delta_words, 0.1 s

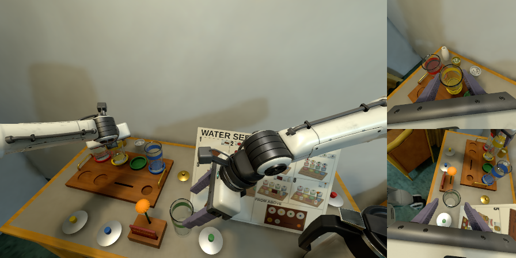R -3 426 218, -49 87 9, 19 1 98, 82. L -334 452 502, -36 71 60, 86 0 51, 67. Base. Head -14 38. Camera 588, 0 61 79, 100 0 0

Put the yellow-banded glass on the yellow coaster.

R right 0 L down 8 tipaway 0 close 10 B500500500
